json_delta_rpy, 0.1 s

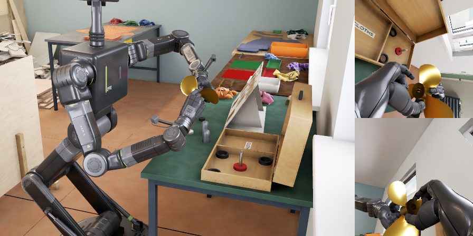R 436 15 1069, -6 100 0, 38 3 93, 20, tips 15 23 125, 14 70 125, 6 45 62, -10 43 56, -22 42 51. L 441 74 1066, -7 -100 4, -77 8 63, 39, tips 15 -10 124, 15 -84 125, 6 -43 74, -10 -40 66, -22 -39 60. Base. Camera 875 -1418 1556, -32 88 -36, 94 34 2

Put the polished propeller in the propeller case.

{"right": {"grip": 0.04}, "left": {"position": {"x": 0.1, "y": -1.7, "z": 0.1}}}
